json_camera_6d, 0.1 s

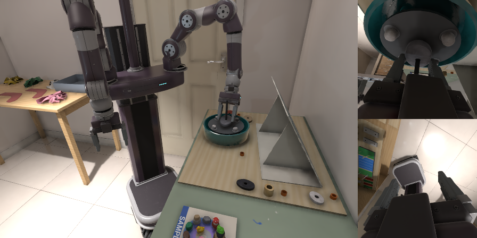R -257 98 773, 6 88 47, -95 19 -23, 94. L 226 -3 961, -19 98 -2, 89 17 -43, 57. Base. Camera 1367, -6 -88 -47
{"right": {"position": [-0.257, 0.098, 0.773], "rotation": [0.290, 0.434, -0.853, -0.955, 0.189, -0.228], "gripper": 0.094}, "left": {"position": [0.226, -0.003, 0.961], "rotation": [0.420, 0.096, 0.903, 0.887, 0.165, -0.430], "gripper": 0.057}, "base": [0.000, 0.000, 0.000]}

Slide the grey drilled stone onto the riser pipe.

{"right": {"position": [-0.257, 0.098, 0.773], "rotation": [0.290, 0.434, -0.853, -0.955, 0.190, -0.228], "gripper": 0.094}, "left": {"position": [0.226, -0.002, 0.962], "rotation": [0.420, 0.095, 0.903, 0.888, 0.163, -0.430], "gripper": 0.047}, "base": [0.000, 0.000, 0.000]}
